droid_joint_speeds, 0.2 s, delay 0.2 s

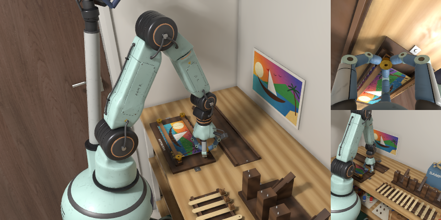R joints -12 14 134 -6 22 -167, 305 73 813, 0 0 -100, -100 -7 0, 21, tips 0 -19 132, 16 9 132, -15 8 132. Torso joints 201. Base. Camera -62 -901 1691, 19 82 -54, 95 -28 -10

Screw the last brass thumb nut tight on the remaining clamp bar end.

[0.00, -0.01, 0.00, -0.01, -0.01, 2.11, 0.96, 0.000, 0.000, 0.000, 0.000, 0.000, 0.000, 0.000, 0.000, 0.000, 0.000, 0.000, 0.000, 0.00]
